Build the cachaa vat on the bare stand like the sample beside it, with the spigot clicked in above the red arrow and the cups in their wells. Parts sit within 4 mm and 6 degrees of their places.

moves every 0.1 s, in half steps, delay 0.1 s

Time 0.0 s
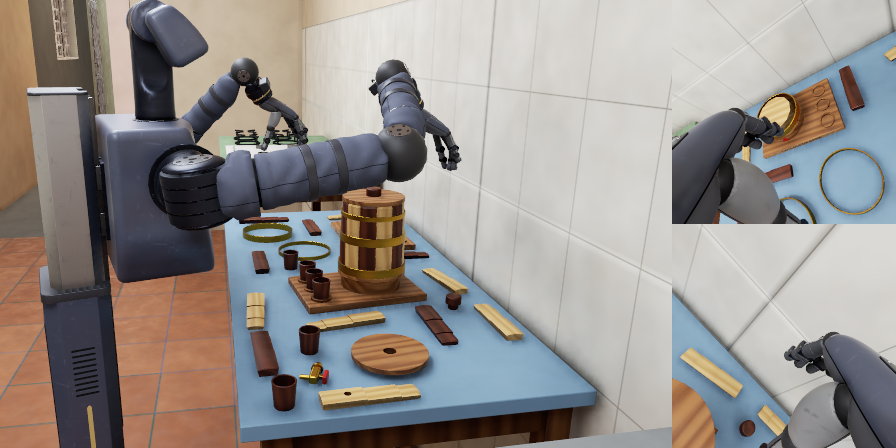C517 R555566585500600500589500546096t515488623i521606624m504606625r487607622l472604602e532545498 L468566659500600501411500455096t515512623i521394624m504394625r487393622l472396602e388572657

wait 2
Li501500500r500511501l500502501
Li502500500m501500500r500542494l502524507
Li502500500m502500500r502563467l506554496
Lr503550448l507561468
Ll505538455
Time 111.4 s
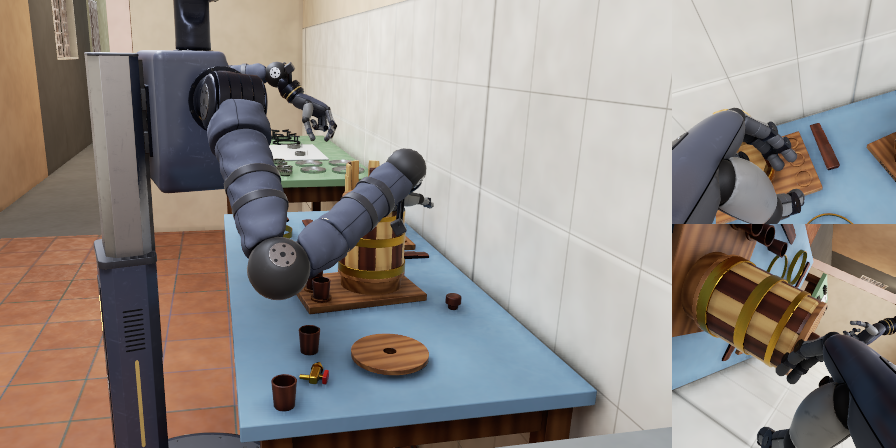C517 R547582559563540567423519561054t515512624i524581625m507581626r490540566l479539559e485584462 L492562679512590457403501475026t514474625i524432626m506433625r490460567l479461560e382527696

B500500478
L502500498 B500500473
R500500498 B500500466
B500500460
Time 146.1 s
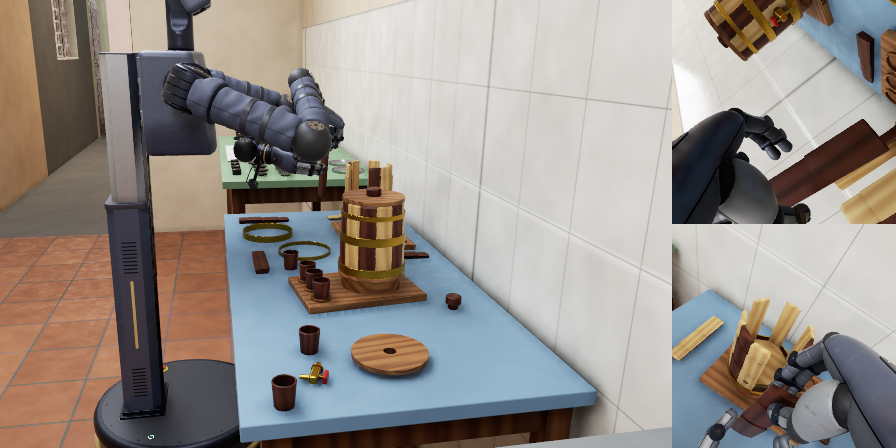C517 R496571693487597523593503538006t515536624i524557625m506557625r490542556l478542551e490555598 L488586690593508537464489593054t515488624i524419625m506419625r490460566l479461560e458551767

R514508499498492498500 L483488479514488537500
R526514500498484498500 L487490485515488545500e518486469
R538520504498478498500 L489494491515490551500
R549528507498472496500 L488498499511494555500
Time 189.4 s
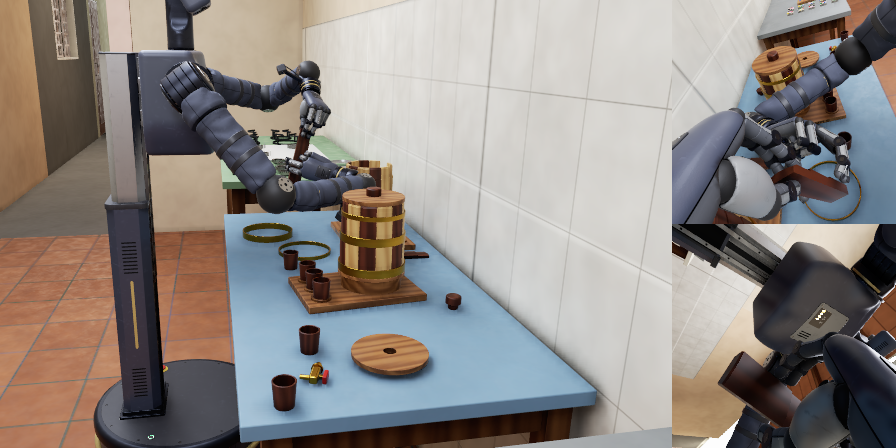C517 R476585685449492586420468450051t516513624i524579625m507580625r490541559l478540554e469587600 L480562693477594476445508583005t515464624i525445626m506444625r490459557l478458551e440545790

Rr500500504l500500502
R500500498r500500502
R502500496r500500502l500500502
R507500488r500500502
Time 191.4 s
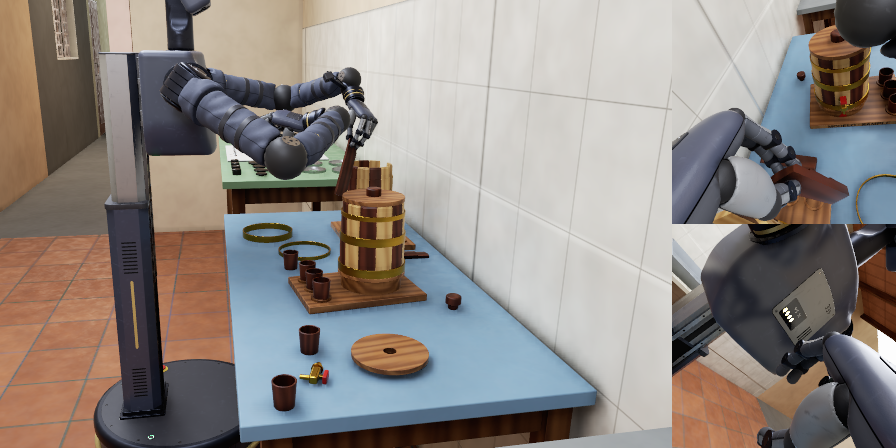C517 R455565665443573538424435510054t515512624i524581625m507581625r490540566l479539559e478560575 L518569687477594476432501573005t515464624i525445626m506444625r490457556l478458551e458543771

R487476483444510501500 L576524497506486500500e527488452
R491478483444512499500 L576528501508484500500e523488452
R495480484446516499500 L576530505510482497500e523488451
R499484486446518499500 L573532510512480497500
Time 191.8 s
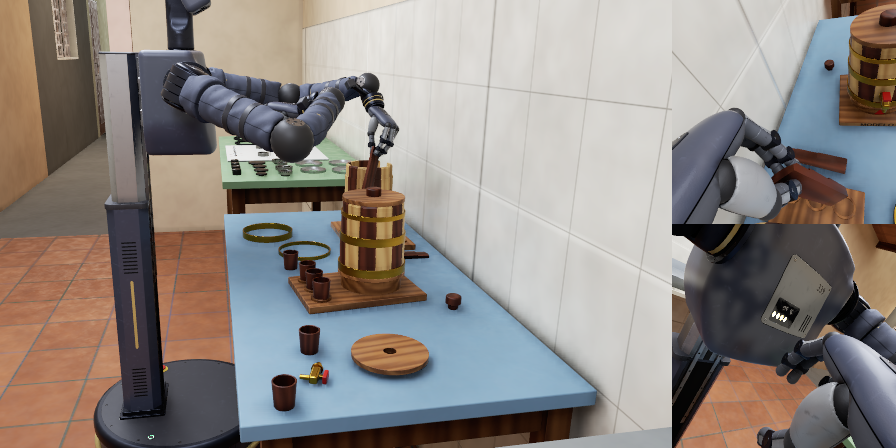C517 R452560660445583509426447541054t515512624i524581625m507581625r490540566l479539559e481550574 L535574687478595479424497565005t516464624i524444626m506444625r490457556l478458551e464541760

R501484486446518499500 L569530514514478495500
R503486488446518497500e512454501 L557528523516476493500m499508496
R505490488446520497500e510454501 L546524531517474491500
R509492489448524497500 L528516538519472489500
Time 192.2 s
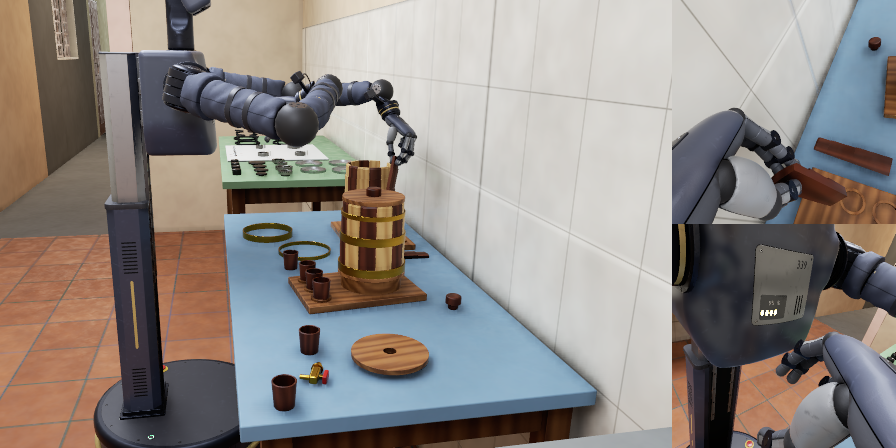C517 R452557656446582483433470568054t515512624i524581625m507581625r490540566l479539559e484541574 L549581690483597485415493552005t516464624i524444626m506444625r490457556l478458551e468539750

R511494489448524495500 L511506543519472487500
R513496489450526495500 L495498544517478487500
R515498491449526493500 L487494543515482489500
R520502493449528493500 L484494539509488491500
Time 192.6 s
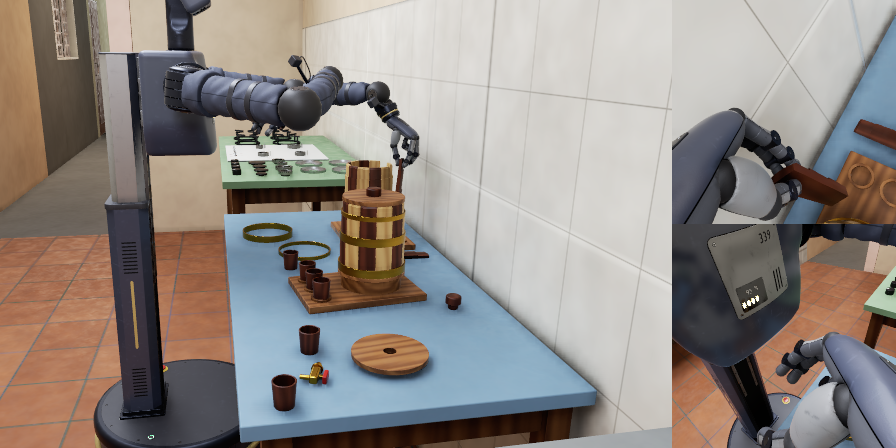C517 R455555653443573462447502585054t515512624i524581625m507581625r490540566l479539559e485533575 L553583700493600496406495534005t516464624i524444626m506444625r490457556l478458551e467537755

R522504493451528493500e504464506 L486496533506494496500t503479492i497514494m500508497e488490533
R526506492453530491500 L490500529
R528508492453532489500 L493500520
R528512492453532491500 L497500514500500500500
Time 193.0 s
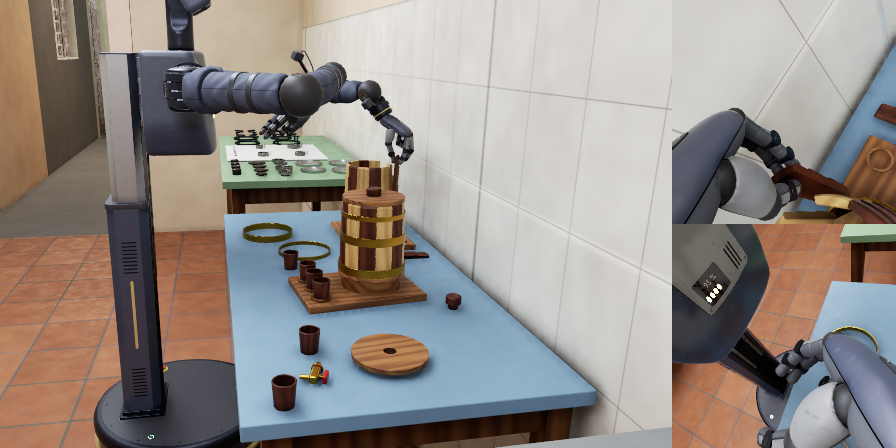C517 R459555650437560451467536587054t515512624i524581625m507581625r490540566l479539559e486526576 L550583707498600501404497528005t515464624i523444626m506444625r490457556l478458551e464535762

R530514494455532489500 L498500508
R532518496455534487500
R534520496457536487500
R536522496459536486500e503474510
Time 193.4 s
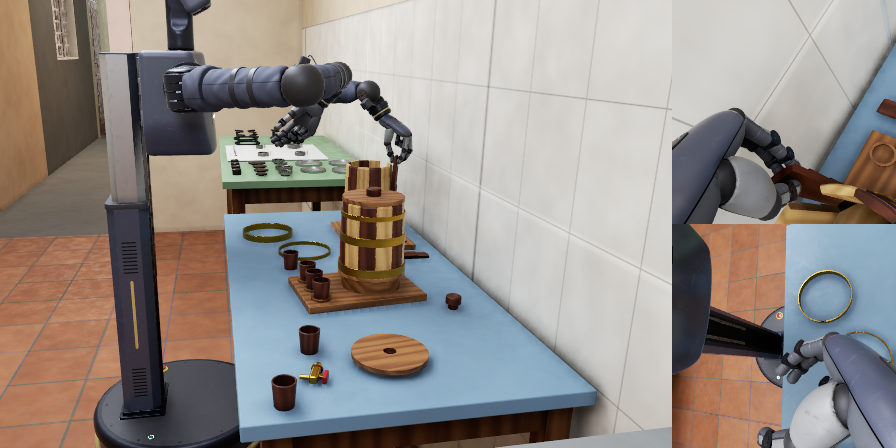C517 R466558649429549449491566574054t515512624i524581625m507581625r490540566l479539559e487522578 L550583709498600501404497528005t515464624i523444626m506444625r490457556l478458551e463536764

R538524496459536484500
R540526498459536482500
R540530500461538482500
R542532499463538480500
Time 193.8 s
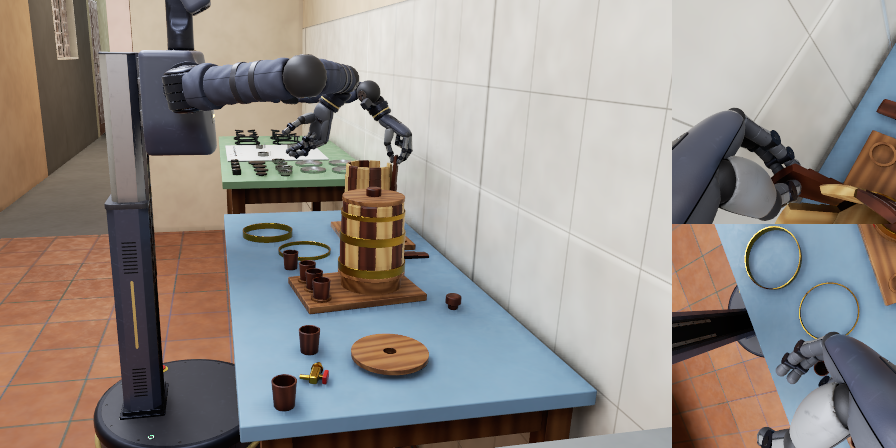C517 R474563649421542456517585549054t515512624i524581625m507581625r490540566l479539559e487517580 L550583709498600501404497528005t515464624i523444626m506444626r490457556l478458551e463536764

R542534497465538480500
R544536499465540478500
R546538499465540478500
R546540501466540476500
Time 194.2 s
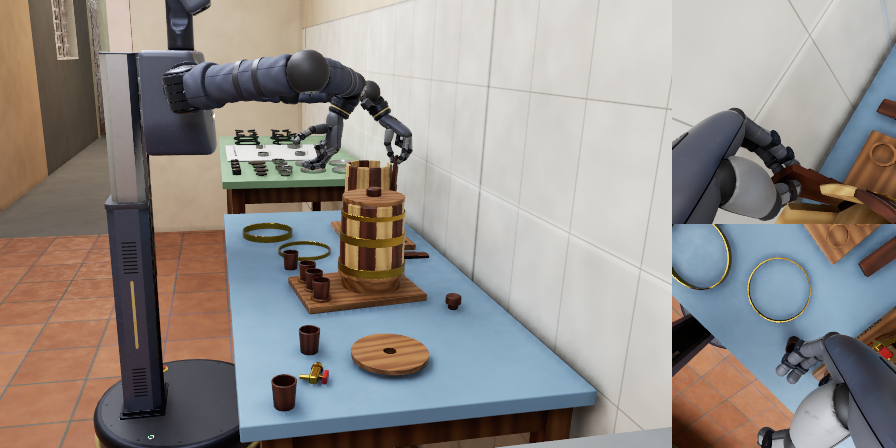C517 R483571649416543468540590516054t515512624i524581625m507581625r490540566l479539559e489515584 L550583709498600501404497528005t515464624i523444626m506444626r490457556l478458551e463536764

R546542501468540476500e510488529
R548546503468540474500
R548548503470540474500
R548550503472542472500
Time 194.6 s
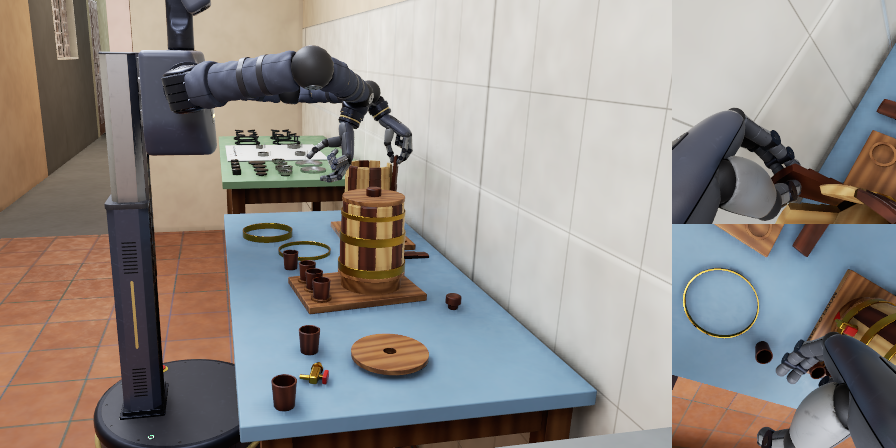C517 R493580650417552482555581480054t515512624i524581625m507581625r490540566l479539559e491513590 L550583709498600501404497528005t515464624i523444626m506444625r490457556l478458551e463536764

R550550503472542470500
R550552503472540470500
R550554505474540470500
R551556507476540467500
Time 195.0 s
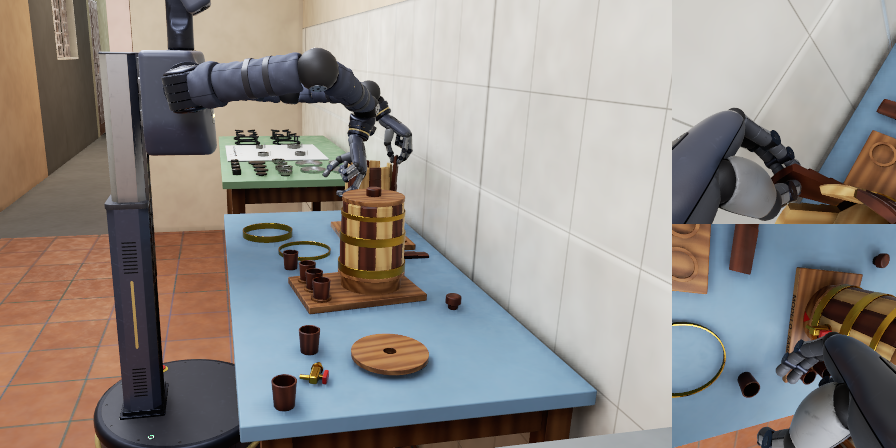C517 R504592651426567494559561447054t515512624i524581625m507581625r490540566l479539559e494515598 L550583709498600501404497528005t515464624i523444626m506444626r490457556l478458551e463536764

R551558507476540465500e511516549
R550560505478540465500e509516552
R551562507480540465500
R549564509480540463500
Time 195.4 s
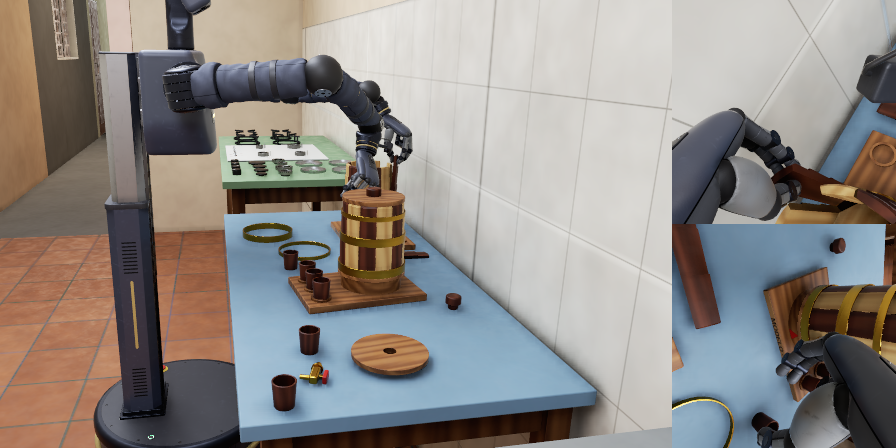C517 R516605653444583501551536422054t515512624i524581625m507581625r490540566l479539559e496518609 L550583709498600501404497528005t515464624i523444626m506444626r490457556l478458551e463535764

R549564511480540461500e505552552
R547566509482538461500e501570546
R543566509484534465500e497580544 Lt502479492m500508496
R535560508488526471500e492574535
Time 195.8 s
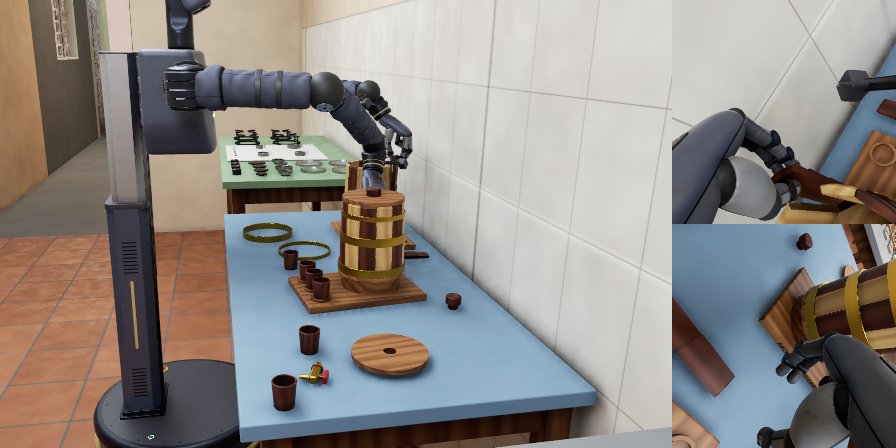C517 R528619655469595501532512406054t515512624i524581625m507581625r490540566l479539559e497530620 L550583709498600501404497528005t515464624i523444626m506444626r490457556l478458551e463535764

R524550507491520479500e490562531
R514534503493512486500
R504522502498506494500 L498498500
R502510500
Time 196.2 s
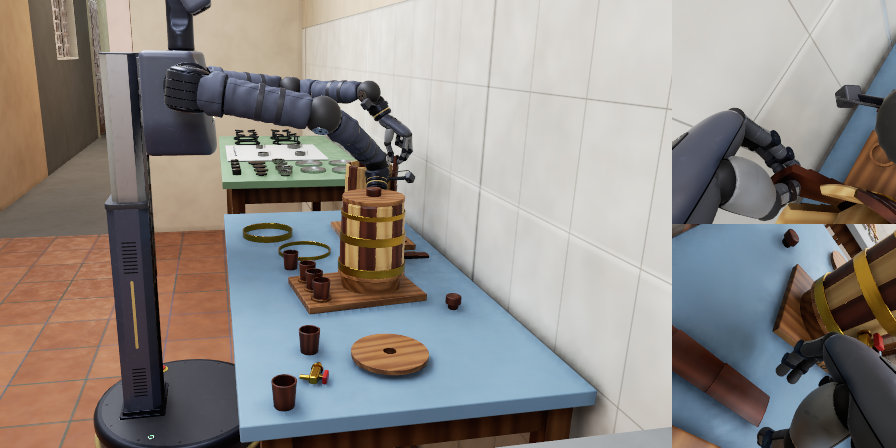C517 R534630656484599497518500402054t515512624i524581625m507581625r490540566l479539559e495543627 L550583709498600501404497528005t514464624i523445626m507444626r490457556l478458551e463536764

hold
hold
hold
R500506500t500503500i500499500m500499500 L494502502502498496500
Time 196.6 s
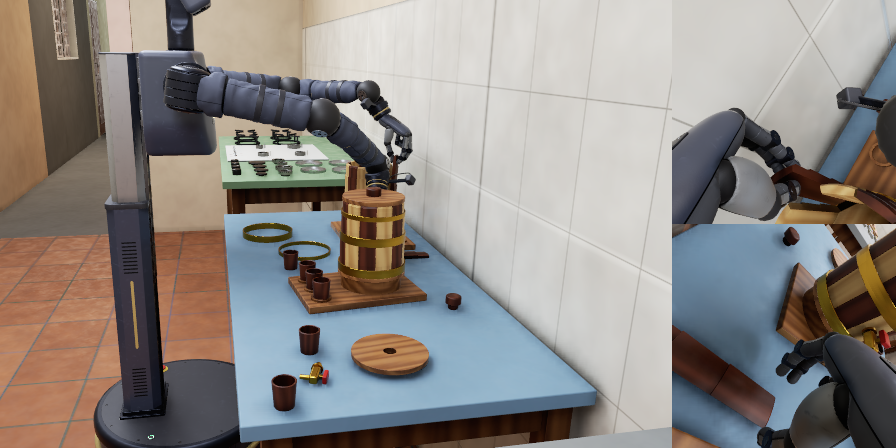C517 R534632656485599498517500401054t515512624i524581625m507581625r490540566l479539559e495544628 L550583709498600501404497528005t514464624i523445626m507444626r490457556l478458551e463536764

R500514500t500510499i500495500m499495499r500501498l500500499 L486504503502496492500
R500522500500500498500t500503500i500498500m500498500r500501500l500500501 L482508503502496492500
R500528500t500510499i500494500m500494499r500500498l500500499 L482510503500498494500
R500530500t500497500i501500500m500500501r500500501l500500501 L486510503500500496500
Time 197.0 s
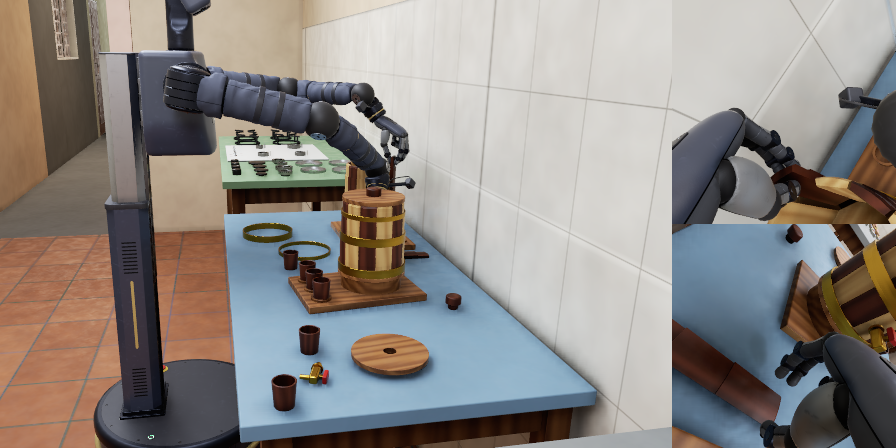C517 R535635656486599497517500401045t515518624i523578625m506578625r490541565l479539559e494546628 L547584710503600502403502526005t514464624i523445626m507444626r490457556l478458551e461536767

R500528500i500501500 L488508503
R500524500t500495501i500502500 L490506503t504479492i498512495m499509495
R500516500m500501500 L492506500
L498510500
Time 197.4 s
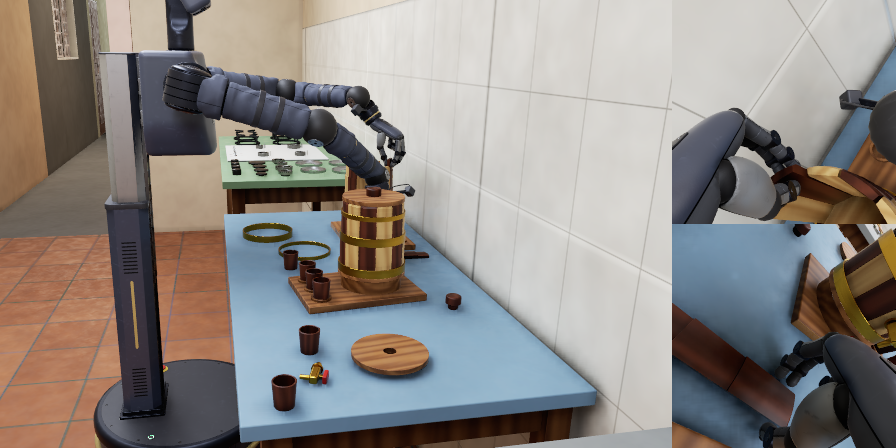C517 R535641656486599497517500401047t515516624i524578625m506578626r490540566l479539560e493551631 L545586711504600502404503526005t515464624i524445626m507444625r490457556l478458551e460538770

R500502500 L502514500
L504520500
L502522498
L502518498
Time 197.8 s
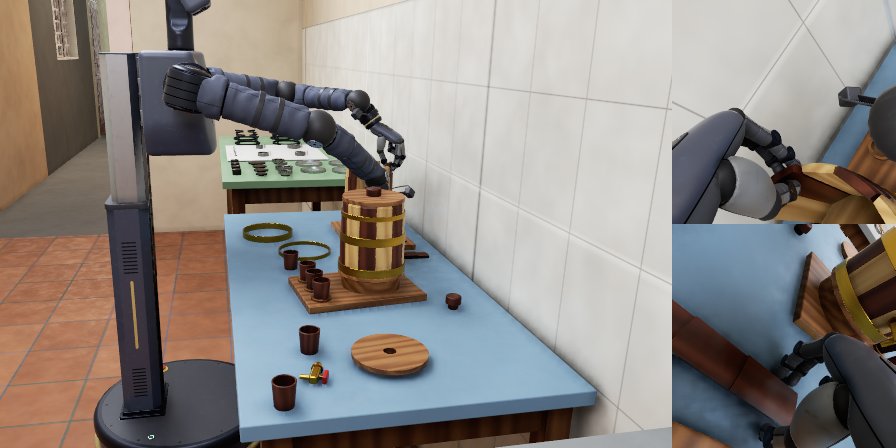C517 R535642656486599497517500401047t515516625i524578625m506578626r490540566l479539560e492551631 L545589711504600502404503526005t515464624i524445626m507444625r490457556l478458551e459539770

L502508500
L500502500
hold
L500502500
hold
Rt500505500i500496500m500495500 Lt503484494i497509496m499507497
